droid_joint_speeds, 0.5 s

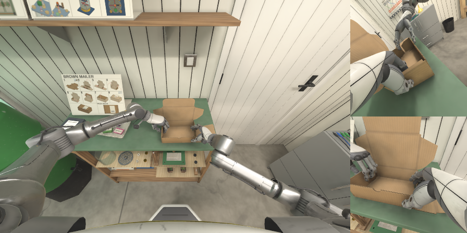R joints 11 40 -49 118 2 -47 84, 536 -109 51, 12 53 -84, 99 -7 10, 69, tips 15 32 137, 25 118 131, 6 117 132, -13 123 127. L joints 44 43 -58 97 88 -49 -42, 591 86 42, 1 -13 -99, -5 99 -13, 4, tips 18 -44 131, 24 -64 135, 7 -65 134, -11 -66 131. Torso joints 859. Base. Head 0 48. Camera 133 0 696, 67 0 -74, 0 -100 0

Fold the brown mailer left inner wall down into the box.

[0.00, 0.00, 0.00, 0.00, 0.00, 0.00, 0.00, 0.33, 0.000, 0.000, 0.000, 0.000, 0.000, 0.000, 0.000, 0.000, 0.000, 0.000, 0.000, 0.000, -0.09, 0.01, 0.12, -0.06, 0.23, 0.04, -0.27, 1.00, -0.002, -0.006, -0.003, -0.001, 0.008, -0.005, 0.000, 0.010, -0.004, 0.000, 0.009, -0.002, 0.000, 0.000, 0.000, 0.000, 0.00, 0.00]
